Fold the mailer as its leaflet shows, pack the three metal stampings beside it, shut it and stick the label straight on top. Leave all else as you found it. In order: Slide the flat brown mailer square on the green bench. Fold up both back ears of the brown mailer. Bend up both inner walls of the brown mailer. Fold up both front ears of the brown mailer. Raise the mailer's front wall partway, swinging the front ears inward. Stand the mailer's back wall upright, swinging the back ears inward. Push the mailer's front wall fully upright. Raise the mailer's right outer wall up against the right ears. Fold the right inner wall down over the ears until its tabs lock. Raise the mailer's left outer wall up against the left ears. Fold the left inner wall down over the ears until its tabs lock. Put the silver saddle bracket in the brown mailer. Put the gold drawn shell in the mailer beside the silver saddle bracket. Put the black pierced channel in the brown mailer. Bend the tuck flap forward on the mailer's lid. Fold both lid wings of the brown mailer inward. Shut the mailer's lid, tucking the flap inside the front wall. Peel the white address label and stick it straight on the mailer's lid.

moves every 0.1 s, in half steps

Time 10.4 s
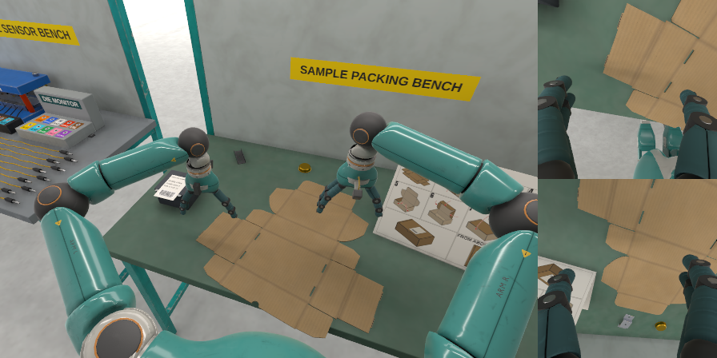C541 R551637380500600501402500518126t500425646i512574647m488574647e603591329 L454654396500600500598500483126t500575645i512426647m488426647e392607357

hold
R500496500 L500496500
R498484499e502512510 L500484500e501502503
R498470499e504512515 L500470500e500498504
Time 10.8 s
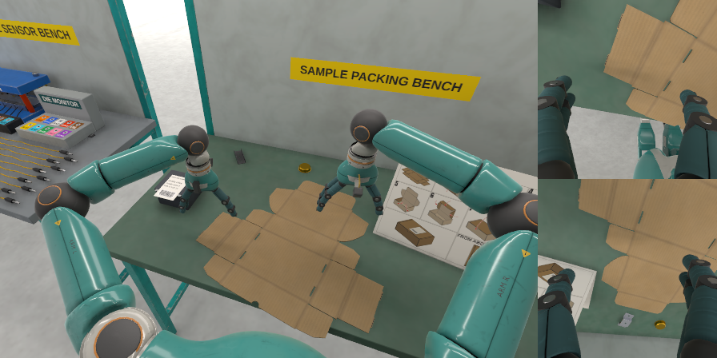C541 R551634380500600501402500518126t500425646i512574647m488574647e603592330 L454652396500600500598500483126t500575645i512426647m488426647e392607357

R500460500e501498512 L500460500e501484503
R500450500502500501500e498486508 L500450500503500499500e504474502
R499442497e494480508 L501440498e504470500
R501442498501500498500e491472505 L500442500e505464498
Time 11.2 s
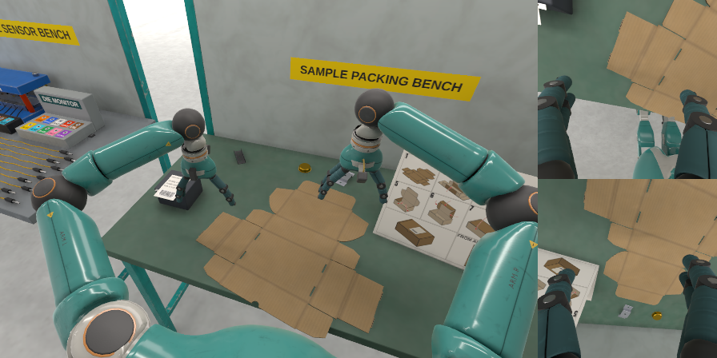C541 R551624380499600502402499518126t500425646i512574647m488574647e603590332 L454642396500600501598500483126t500575645i512426647m488426647e393603357

R500454500501500498500e493470501 L500454500e505464498
R500460500e494470499 L500460500e504464496
R498454499e495468497 L500456500e504462496
R499456497e493466496 L501456498e504460493
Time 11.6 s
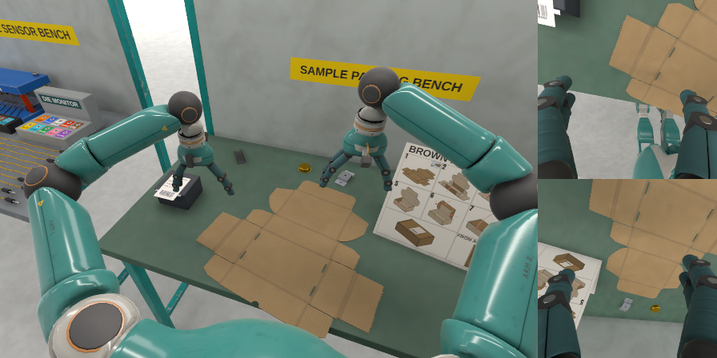C541 R551612380500600502402500518126t500425646i512574647m488574647e601583332 L454630396500600501598500483126t500575645i512426647m488426647e394595357

R498456499e493462492 L501454498502500501500e503456490
R500462500502500501500e493468492 L500460500e504462491
R500460500e491468491 L498462499e505462489
R500454500e487460489 L500456500e505454485
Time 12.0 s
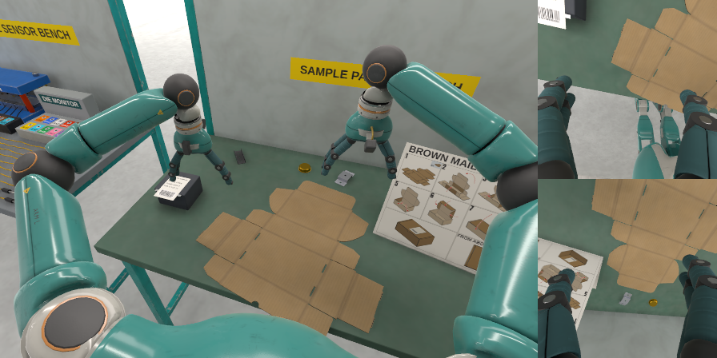C541 R551603380500600503402499518126t500425646i512574647m488574647e599575330 L454621395500600502598501482126t500575645i512426647m488426647e395586355

R500460500e483464489 L500460500e507456486
R500468500e483474489 L500466500e510462485
R501474503498500499500e479476488 L502474501e511466483
R500490504e478486487 L501490503498500499500e512474484
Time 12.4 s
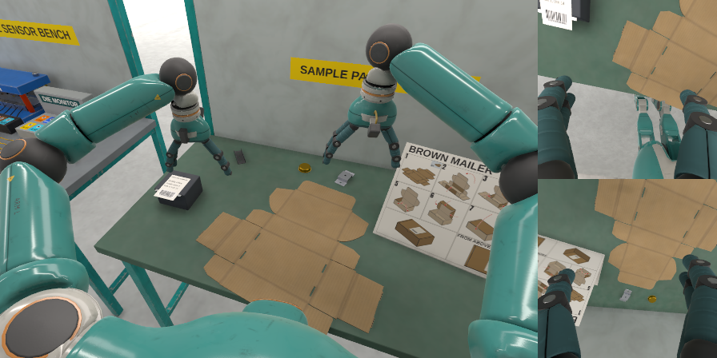C541 R551596380500600502402500518126t500425646i512574647m488574647e595569328 L454614395500600502598501483126t500575645i512426647m488426647e397577351

R500508504496500500500e484506497 L501508503496500500500e511494492
R501510503e494514504 L499510502e504504500
Re502512505
hold
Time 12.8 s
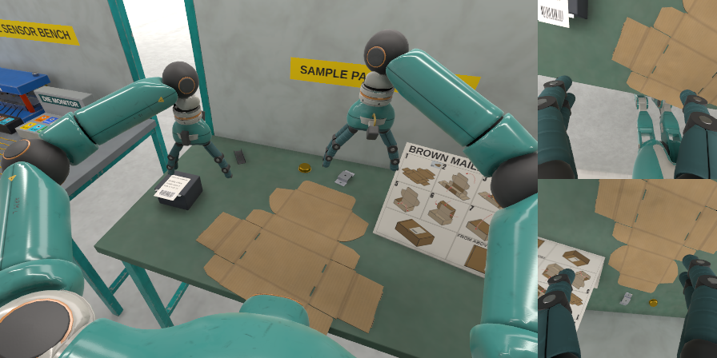C541 R551598381500600500402500518126t500425646i512574647m488574647e593571328 L454616396500600499598500483126t500575645i512426647m488426647e399577351

R499488497
hold
B499503498
B498509494
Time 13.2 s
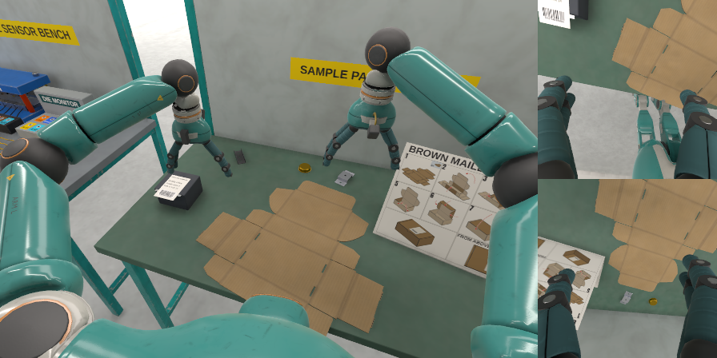C541 R551598380500600500402500518126t500425646i512574647m488574647e593570327 L454616396499600499598500482126t500575645i512426647m488426647e398576351

B497516489
B496523484
B494528480
B494532478
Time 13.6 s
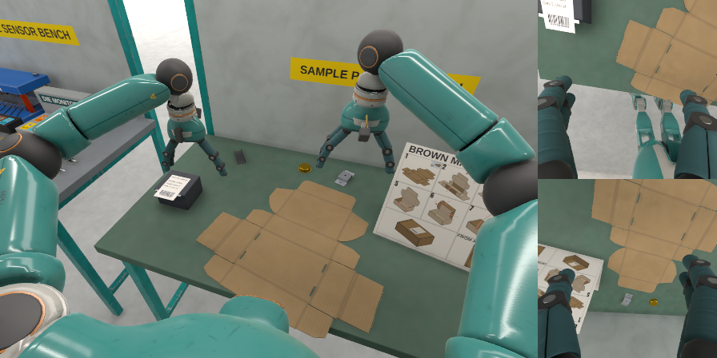C541 R546598377500600500403500523126t500425646i512574647m488574647e587570323 L450615397499600500597500477126t500575645i512426647m488426647e393576355

B494533477
B493534476
B493533477
B494531478
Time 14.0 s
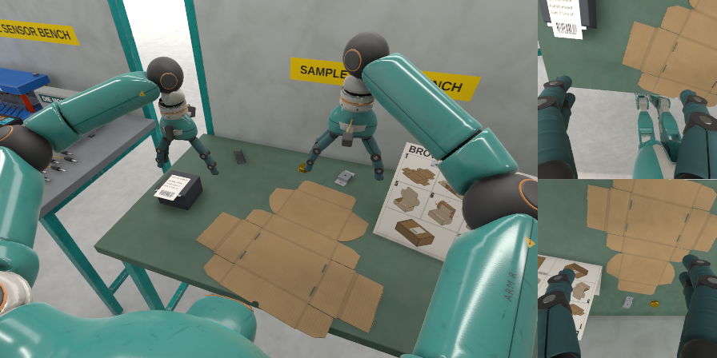C541 R539598373500600500405500530126t500425646i512574647m488574647e576570316 L445615400500600500596500471126t500575645i512426647m488426647e385576361

R500498500 B495527481
B496523484
B497516489
B498509493
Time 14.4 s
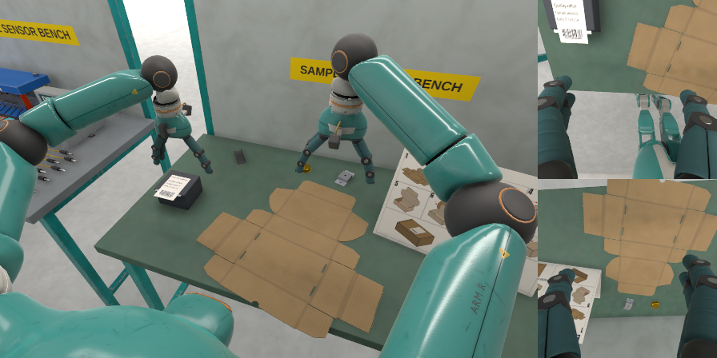C541 R535598371500600500406500534126t500425646i512574647m488574647e568570312 L442615402500600500594500466126t500575645i512426647m488426647e380576367

hold
hold
hold
hold
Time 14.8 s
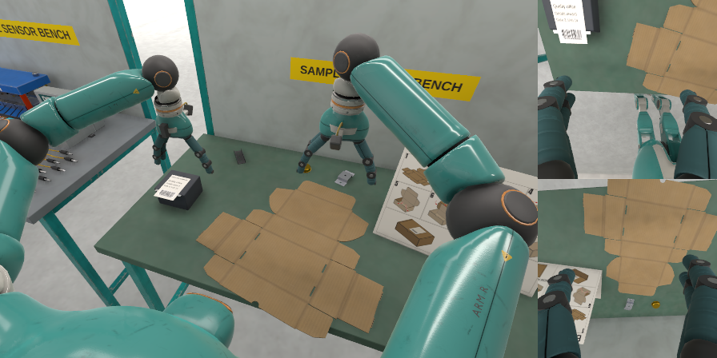C541 R536598371500600500406500534126t500425646i512574647m488574647e568570311 L443615402500600500594500466126t500575645i512426647m488426647e380576367

hold
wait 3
R500500500 L500500500
hold
hold
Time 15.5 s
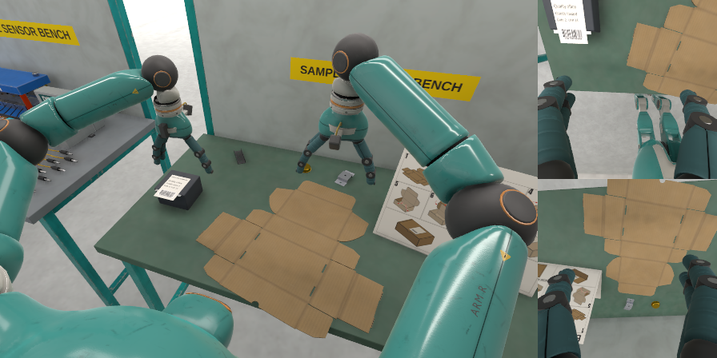C541 R535598371500600500406500534126t500425646i512574647m488574647e568570311 L442615402500600500594500466126t500575645i512426647m488426647e380576367

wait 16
R499504502
R499508506504502500500
R499514511506504501500
R499518515506504501500e506504496
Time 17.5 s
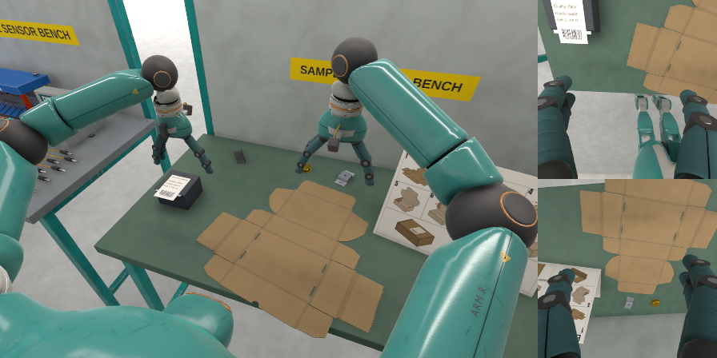C541 R535599372500600503407499536126t500425646i512574647m488574647e568571311 L442615402500600500594500466126t500575645i512426647m488426647e380576367

R497524519508504502500e507502495
R497530521511504501500e508506493
R497532523513506502500e511510492
R497540525514506503500e511512492
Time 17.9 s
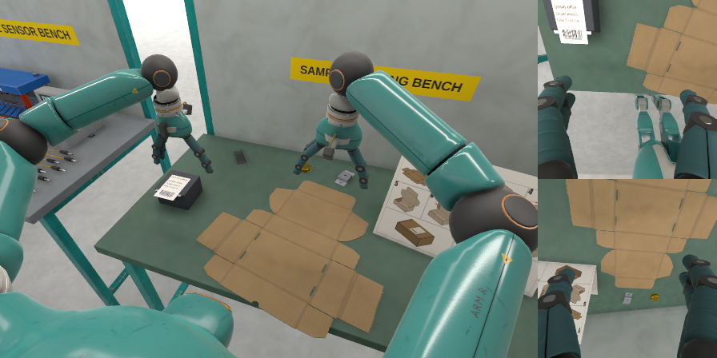C541 R534605377499599510408495539126t500425646i512574647m488574647e570572310 L442615402500600500594500466126t500575645i512426647m488426647e380576367

R496544527516506503500e513516491
R495542529518506504500e514512489
R496552527517506506500e516516490
R493554528519504507500e517516488
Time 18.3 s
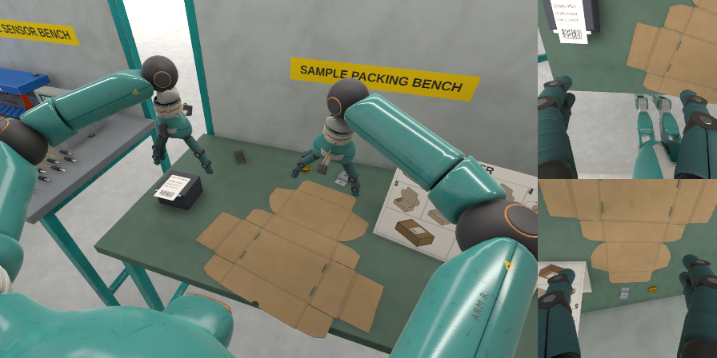C541 R534615383497597522410488542126t500425646i512574647m488574647e573575308 L442616402500600500594500466126t500575645i512426647m488426647e380576367

R489554526521502508500e516516486
R487560522520502510500e517518484
R484562519521502512500e520520483
R482566514520500514500e520522481
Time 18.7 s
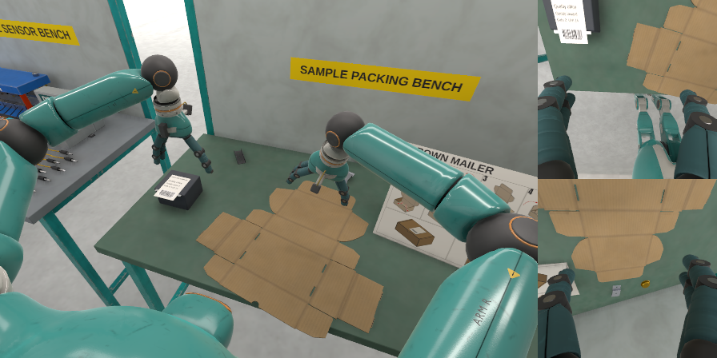C541 R531628389491593536412476540126t500425646i512574647m488574647e576579305 L442615402500600500594500466126t500575645i512426647m488426647e380576367

R479564507521498517500e521522479
R474560503522498520500e520518478
R469560496521496521500e520520478
R465550494522494524500e518520478
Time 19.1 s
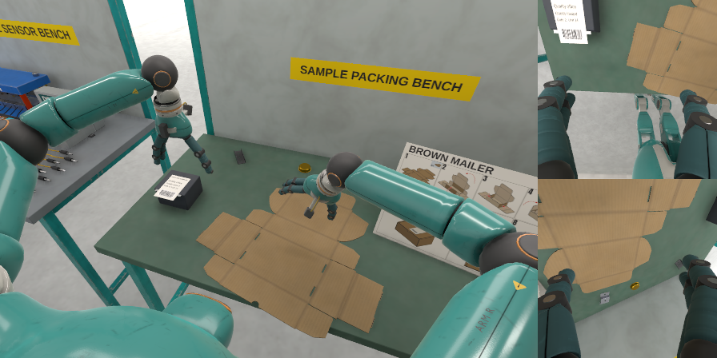C541 R526640390481585548415461535126t500425646i512574647m488574647e580583301 L442615402500600500594500466126t500575645i512426647m488426647e380576367

R463540493523494527500e518520478
R462522495526492528500e515516478
R460502500533488528500e513514482
R456470512540484527500e512510486
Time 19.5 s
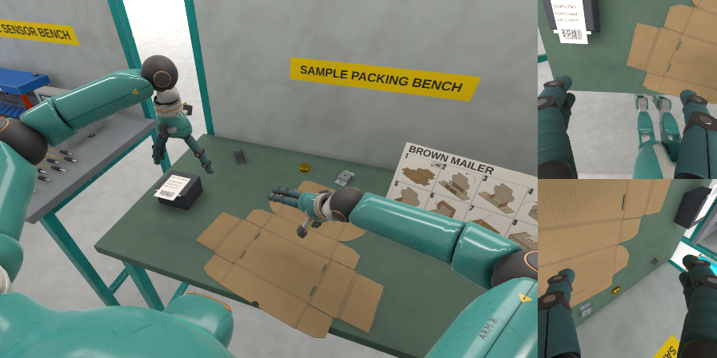C541 R516646390460567563424437518126t500425646i512574647m488574647e584587296 L442615402500600500594500466126t500575645i512426647m488426647e380576367

R454442520547478523500e507508490
R455416523551474518500e503502495
R457406519553470510500e500496500
R458412508552466503500
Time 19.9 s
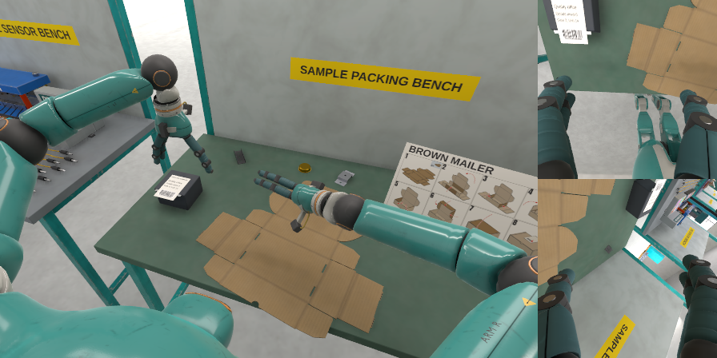C541 R506629394440536572433429480126t500425646i512574647m488574647e584587296 L442615402500600500594500466126t500575645i512426647m488426647e380576367

R456418498549462495500
R453430486548460488500e495494506
R452450472547456481500e495502506
R452474456544452475500e495502506
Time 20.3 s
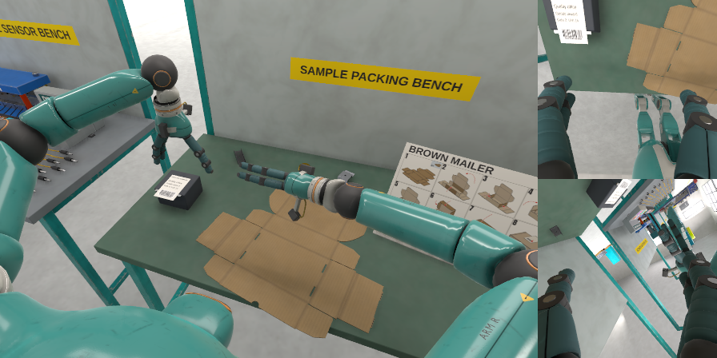C541 R497615392424519563439445443126t500425646i512574647m488574647e583586297 L442615402500600500594500466126t500575645i512426647m488426647e380576367

R455492447542450469500e494494508
R460510440543450463500e494492508
R467530435542448460500e493494510
R477544433539446457500e493494510
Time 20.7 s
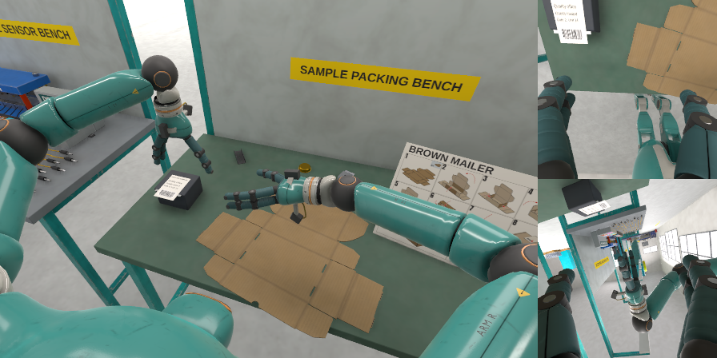C541 R488615380411523538457481412126t500425646i512574647m488574647e582585299 L442615402500600500594500466126t500575645i512426647m488426647e380576367

R490556435538446454500e493492510
R503562439536448453500e493492510
R516566445532450453500e491492509
R527566453530452452500e491490509
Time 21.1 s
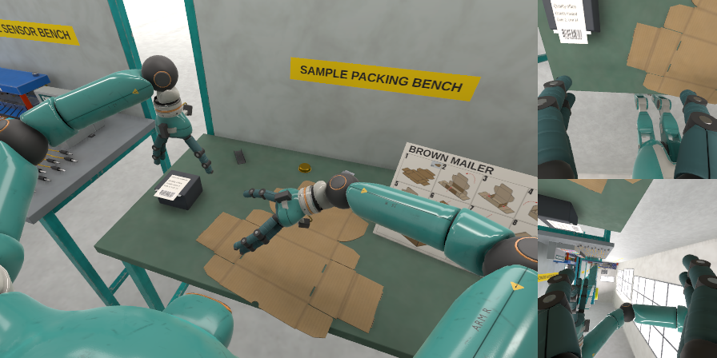C541 R487630364414551510500519402126t500425646i512574647m488574647e581583301 L442615402500600500594500466126t500575645i512426647m488426647e380576367

R536566462527452453500e491490509
R545566468523454453500e492494512
R553558479522458455500e493492510
R556550485519462456500e494492508
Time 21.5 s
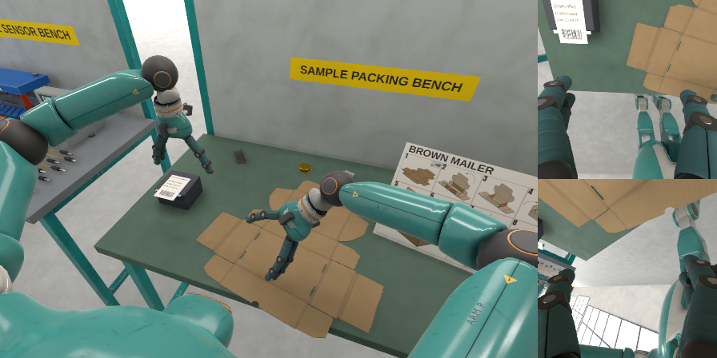C541 R495642357432574497536529411126t500425646i512574647m488574647e579582302 L442615402500600500594500466126t500575645i512426647m488426647e380576367

R560542492519466458500e493492505
R560538496516468459500e493494505
R560530501514472462500e493494505
R558524504511476463500e495494506
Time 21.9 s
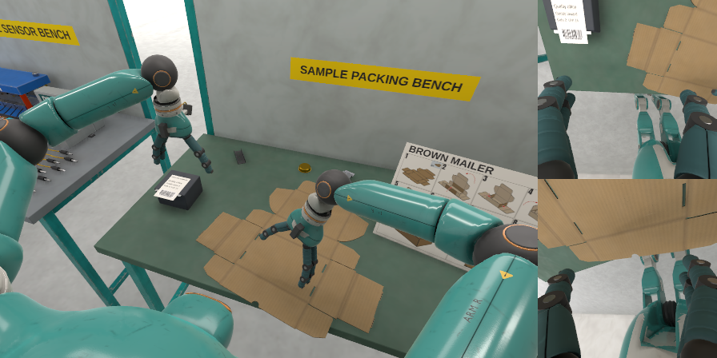C541 R508652355459591494565524428126t500425646i512574647m488574647e578581303 L442615402500600500594500466126t500575645i512426647m488426647e380576367

R554518509510478467500e495494506
R549514509509480469500e495496506
R546508511509484473500e496494503
R539504511507486477500e496496503
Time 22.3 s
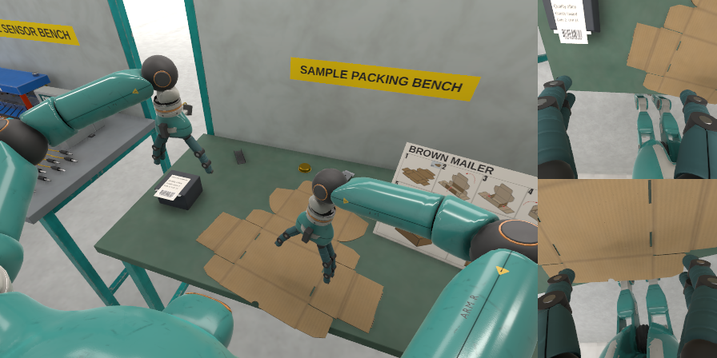C541 R522656357485599497580510441126t500425646i512574647m488574647e577580304 L442615402500600500594500466126t500575645i512426647m488426647e380576367

R534502508505488480500e498498504
R526502506505492485500e499498502
R520502505504494488500e499498502
R515498505503496490500e497496501
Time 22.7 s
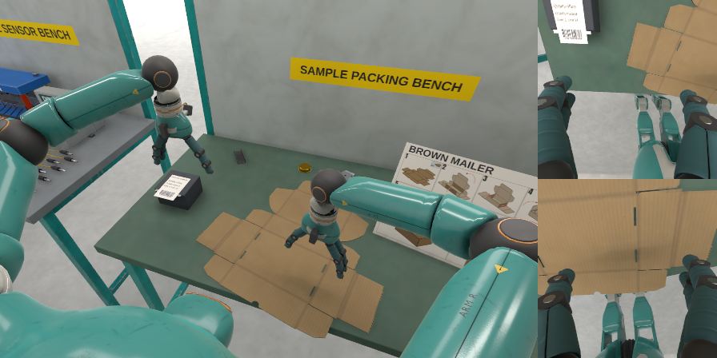C541 R528656359497600500585502447126t500425646i512574647m488574647e577579305 L442615402500600500594500466126t500575645i512426647m488426647e380576367

R508500502
R504500502501498498500
hold
hold
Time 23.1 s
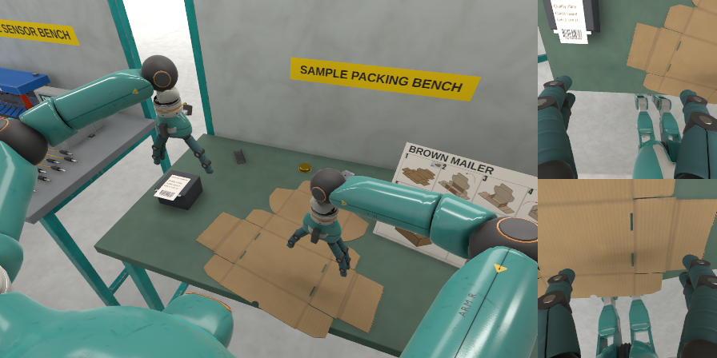C541 R529656359500600500586500449126t500425646i512574647m488574647e576579305 L442615402500600500594500466126t500575645i512426647m488426647e380576367

hold
R498506499t500504500i500496500m500496500 L516522495500502500500t500496500i500504500m500504500
R498512499t500512500i500488500m500488500 L533546487500504500500t500488500i500512500m500512500
R500518500 L541558485500506500500t500488500i500512500m500512500
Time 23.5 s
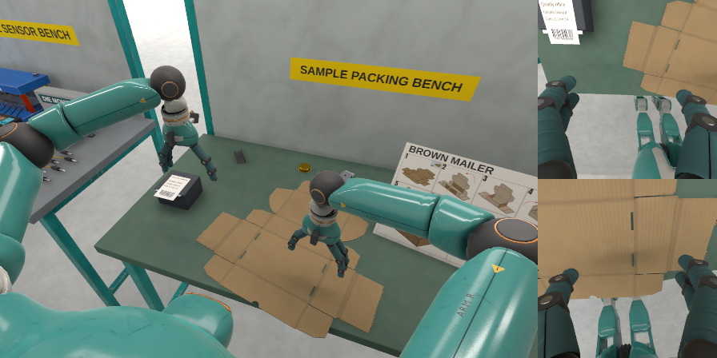C541 R529658359500600500586500449116t500433646i512566647m488566647e576580305 L447622400499600500593500464116t500568646i512434647m488434647e382578368

R502516501t500510499i500489499m500489499 L539554484500506500500t500490500i500511500m500511500
R500516500t500507499i500489499m500489499 L539556484500506500500t500493500i500511500m500511500
R500516500t500506500i500489500m500489500 L538554485501504498500t500494500i500511500m500511500
R500516500t500506500i500488500m500488500 L539556484501504498500t500494500i500511500m500511500
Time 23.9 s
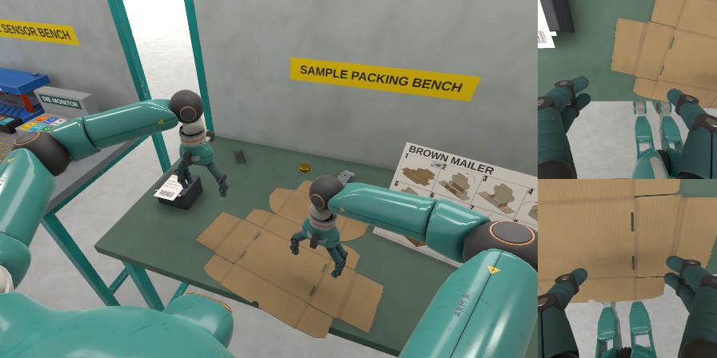C541 R529661359500600500586500449094t500442645i512553646m488553646e576582306 L455633397500600500592500461094t500558646i512447647m488447647e386584369

R500516500t500506500i500494500m500494500 L539556484500506500500t500494500i500504500m500504500
R500516500t500508500i500495500m500495500 L539554484500506500500t500493500i500504500m500504500
R500516500t500508500 L538554485500504500500t500492500i500504500m500504500
R500516500t500504501i500493500m500493500 L538554485500506500500t500501500i500503500m500503500
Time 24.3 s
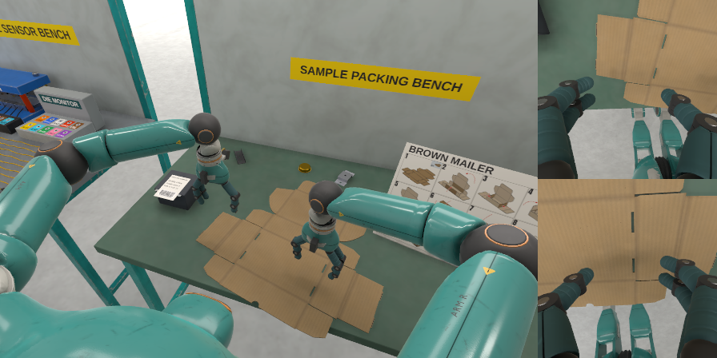C541 R529665359500600500586500449079t500450646i512547647m488547647e576584306 L463645394499600500590500457080t500550646i512453647m488453647e392591371

R500516500t500499500i500499500m500499500 L538554485501506498500t500490500i500512500m500512500
R500516500500502500500t500499500i500498500m500498500 L539556484501506498500t500498500i500501500m500501500
R500516500t500503499i500502500m500502500 L539554484500504500500t500499500i500501500m500501500
R500516500 L539554484500504500500t500501500i500496500m500496500
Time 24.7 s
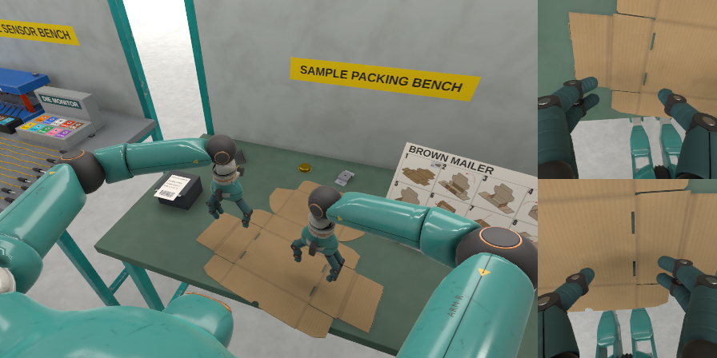C541 R529668359500600500585500448076t500451645i512545647m488545647e576586306 L472657390500600500589500454074t500548646i512456647m488456647e399597371

R500516500t500503500 L539556484500506500500
R500516500 L538556485500506500500
R498516499 L538554485501506498500
R498516499 L538554485501504498500
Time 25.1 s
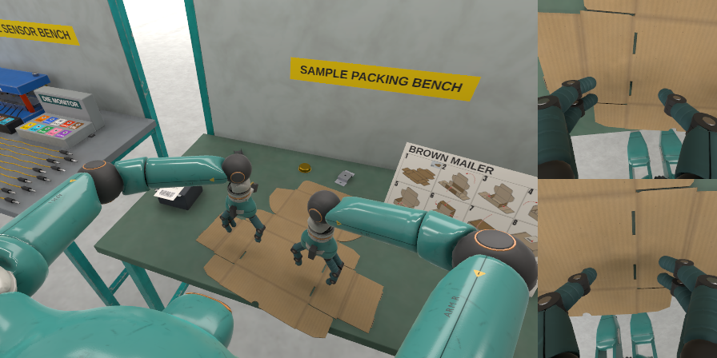C541 R529672359500600500585500448075t500453646i512546646m488546646e575588307 L480669387500600500586500450075t500547646i512455647m488455647e407603370

R500516500 L537552485500504500500
L523532489
L508510497
hold
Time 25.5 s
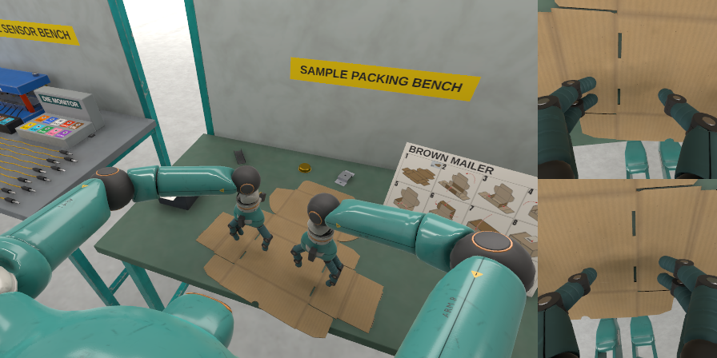C541 R529673359500600500585500448075t500453646i512546646m488546646e575589307 L484675385500600500586500449075t500547646i512455647m488455647e413607369

hold
R499520502 L499518502
R500540504 L498536504
R500544504 L498542504
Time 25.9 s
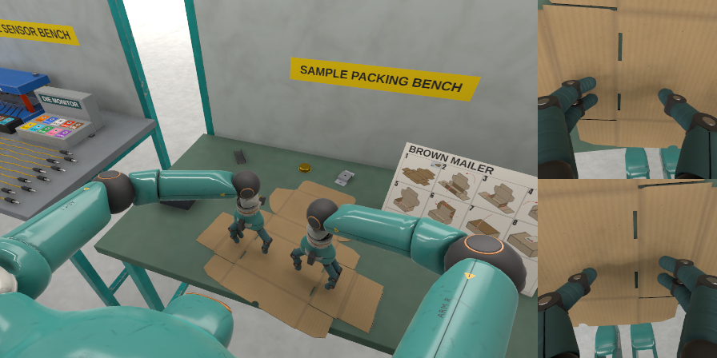C541 R529679360500600500585500448075t500453646i512546646m488546646e574592308 L484680386500600500586500449075t500547646i512455647m488455647e413609368

R498534504 L498534504
R500528500 L499526502
R500522500 L500522500
R500518500 Lt500500499
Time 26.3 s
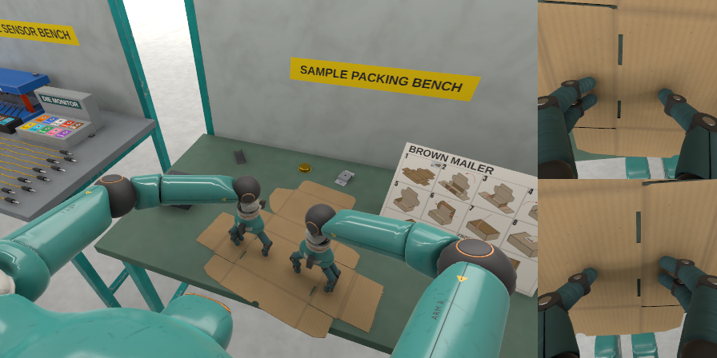C541 R529682360500600500585500448076t500454645i512546646m488546646e573594308 L484683386499600501586501449076t500547646i512454647m488454646e414611367

Rt500499500 L498520499498502499500
hold
Ri500499501m500499501
R503516499
R503514499 L497514501
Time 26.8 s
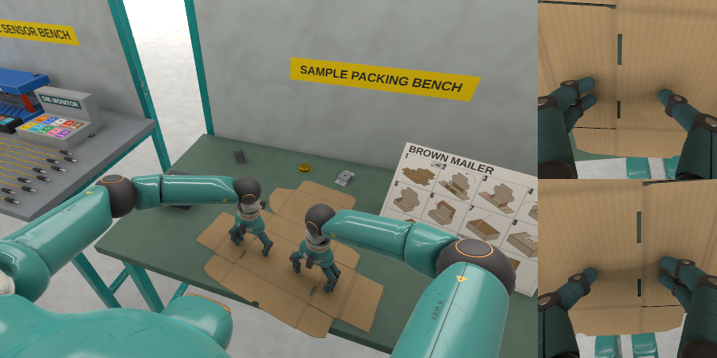C541 R529682360500600500585500448076t500454645i512547646m488547646e573595309 L484683386499600501586502448076t500547645i512454646m488454646e414611367

R501512503499498502500t500498500 L496512500497498496500
R494510517499488502500i500499501m500499501 L481512502497490496500
R487510536502478501500t500498501 L468510502497480496500m500500501
R482510545502474501500 L459510502496474498500
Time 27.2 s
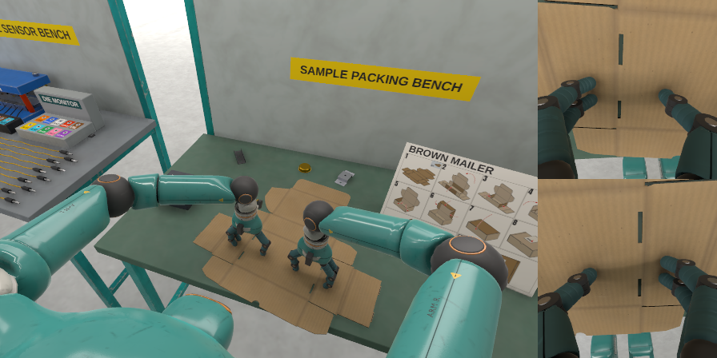C541 R528682363501600500589499454077t500453645i512547646m488547647e570595311 L481683386499600501589501455076t500548645i512455646m488455646e411611368

R482510540501476503500t500498501m500498501 L462512501496476498500i500499500
R489510526499484502500t500499500m500499500 L473512500497484496500
R496508513500492500500t500504500i500496500m500497500 L487508500497492496500
R499488506t500508500i500494500m500494500 L494488499m500498501
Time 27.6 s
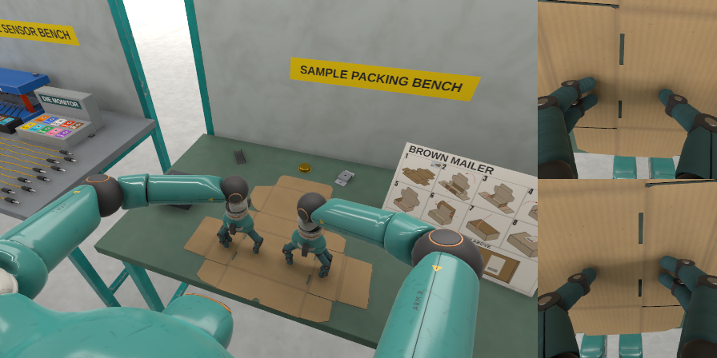C541 R525682369501600500594499465077t500453646i512547647m488547647e566596314 L476683386499600501594501465075t500548645i512455646m488455646e406611368

R501470503t500510500i500493500m500493500 L496470500
R501468503t500498500i500501500m500501500 L499468502m500499500
R499486497t500494500
hold
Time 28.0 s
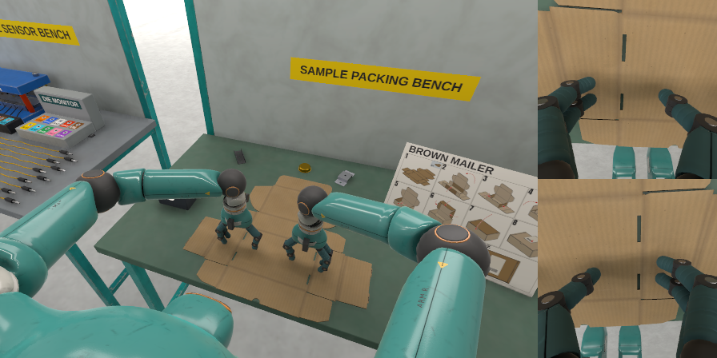C541 R525677370501600500594500465068t500458646i512543647m488543647e567593314 L476678387500600500594500466077t500548645i512454646m488453647e404609369

hold
hold
hold
L501504498
R500506500
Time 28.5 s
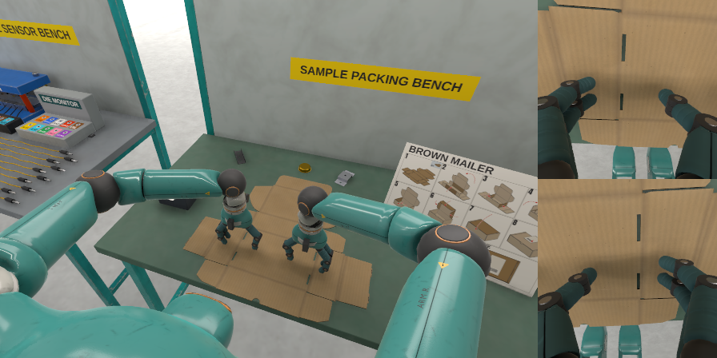C541 R525677369500600500594500465075t500453646i512546647m488546647e567593314 L476678387500600500594500466077t500548645i512454646m488453647e404609369

hold
hold
hold
R531502524503500513500t500503498i500496497m500496497 L489504541496500489500t500496498i500504497m500504498
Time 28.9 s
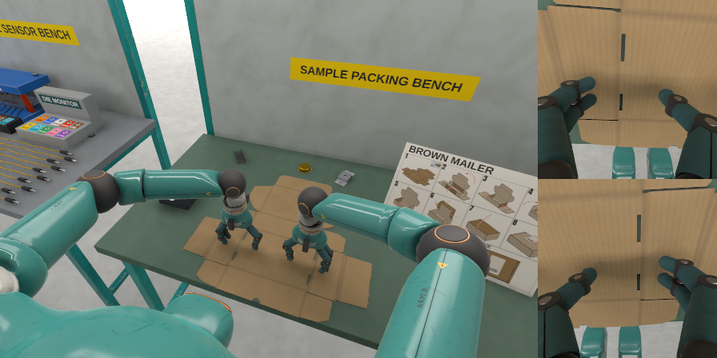C541 R525678370500600500594500465075t500453646i512546647m488546647e567594314 L476678386500600500594500466077t500548645i512454646m488453647e404609369

R563502549506500523500t500509491i500488486m500488486 L480504582493500479500t500491492i500512486m500511488
R577502556510500525500t500512486i500487484m500487484 L476502595490498475500t500488487i500513485m500512486
R568500551509500522500t500512489i500496497m500496497 L479500583492500476500t500488490i500504497m500505496
R558498544508500520500t500511497i500496501m500496501 L482496569495500479500t500488497i500504502m500505501
